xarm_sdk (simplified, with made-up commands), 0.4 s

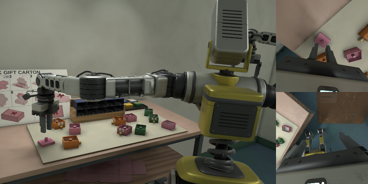R 352 -197 342, 0 0 -100, 0 -100 0, 110. L 38 703 82, 0 0 -100, 97 -25 0, 25. Base. Camera -832 280 490, 97 5 -23, 7 -99 9
right.set_servo_cartesian([352.4, -197.0, 341.8, -179.9, -0.1, -0.1])
right.set_gripper_position(850)
left.set_servo_cartesian([37.7, 702.9, 81.7, -179.9, 0.2, 75.6])
left.set_gripper_position(196)
base.move(0.0, 0.0, 0.0)

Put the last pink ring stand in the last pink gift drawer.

right.set_servo_cartesian([352.4, -196.7, 341.7, -179.9, 0.0, -0.1])
left.set_servo_cartesian([37.4, 702.8, 63.3, -179.8, 0.1, 75.6])
